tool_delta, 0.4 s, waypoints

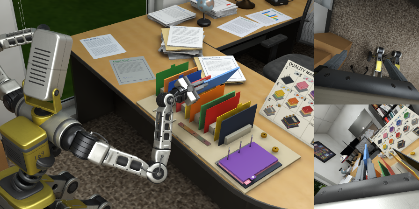R 221 944 1447, 79 0 61, 52 53 -67, 6. L -504 1053 1702, 0 100 0, 76 0 -65, 110. Base. Camera 1972, 1 59 81, 100 -2 0

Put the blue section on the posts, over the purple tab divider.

R541623474500501552494 L500500500500500500500 B500500500
